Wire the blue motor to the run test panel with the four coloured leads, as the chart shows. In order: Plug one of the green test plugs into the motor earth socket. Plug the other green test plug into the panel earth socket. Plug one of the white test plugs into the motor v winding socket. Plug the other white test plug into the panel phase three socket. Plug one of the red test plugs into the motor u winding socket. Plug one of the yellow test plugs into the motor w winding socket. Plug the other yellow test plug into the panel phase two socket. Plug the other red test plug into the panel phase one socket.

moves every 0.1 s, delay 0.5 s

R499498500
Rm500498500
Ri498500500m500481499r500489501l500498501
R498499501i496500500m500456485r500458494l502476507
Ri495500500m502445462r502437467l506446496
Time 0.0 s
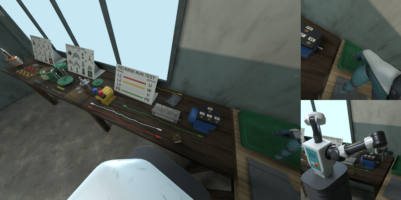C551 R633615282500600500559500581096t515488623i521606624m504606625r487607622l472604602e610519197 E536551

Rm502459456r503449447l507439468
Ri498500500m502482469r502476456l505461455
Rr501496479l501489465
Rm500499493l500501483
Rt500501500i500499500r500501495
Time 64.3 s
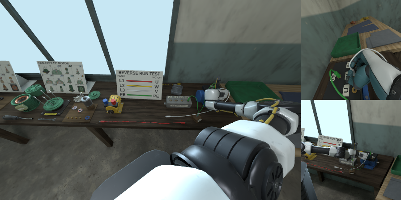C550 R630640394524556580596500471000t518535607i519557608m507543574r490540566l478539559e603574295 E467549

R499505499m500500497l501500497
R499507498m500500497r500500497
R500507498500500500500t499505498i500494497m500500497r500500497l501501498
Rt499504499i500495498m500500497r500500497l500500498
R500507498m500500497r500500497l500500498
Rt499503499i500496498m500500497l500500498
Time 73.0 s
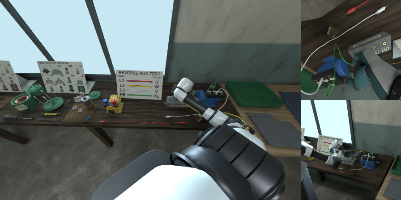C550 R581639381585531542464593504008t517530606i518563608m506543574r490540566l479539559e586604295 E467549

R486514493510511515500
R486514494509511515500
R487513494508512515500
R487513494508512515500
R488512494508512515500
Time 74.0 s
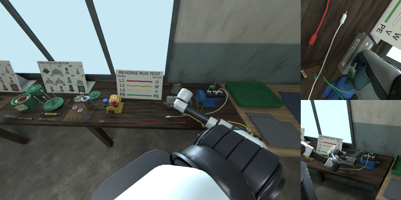C550 R567657373575562524437556553008t517530606i518563608m506543574r490540566l479539559e590605285 E467549

R489508495504512516500
R489507496504512517500
R488507496503512517500
R489506495503512517500
R489505495502512517500
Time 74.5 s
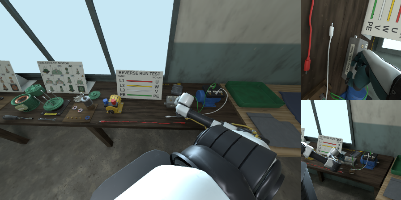C550 R561663371560578516438533571008t517530606i518563608m506543574r490540566l479539559e592604282 E467549

R489505495502512517500
R489504495501512518500
R490504494500512518500
R490503495499511518500
R490502495499511517500
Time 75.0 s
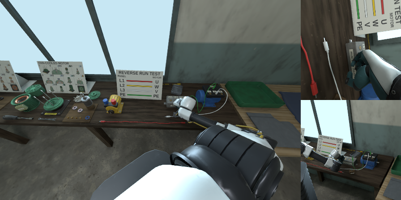C550 R556667369541591511446514583008t517530606i518563608m506543574r490540566l479539559e595601281 E467549

R490501494499511517500
R490500494498511518500
R491501493497511518500
R491500494496511518500
R491499493496511518500
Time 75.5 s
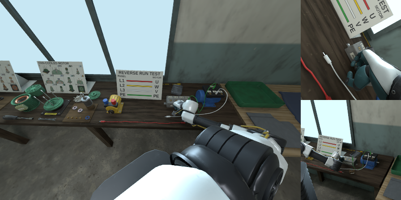C550 R550670366514599506461500592008t517530606i518563608m506543574r490540566l479539559e598597279 E467549

R492497494495510518500
R493498493494510517500
R494498494495508514500
R495498496496506510500
R497497498498503506500
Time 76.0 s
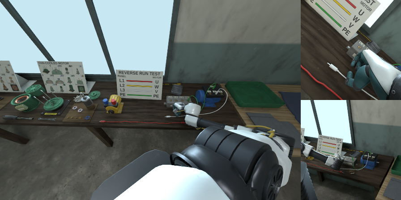C550 R545671363485599502480495598008t517530606i518563608m506543574r490540566l479539559e601593278 E467549

R498498499
hold
hold
hold
hold
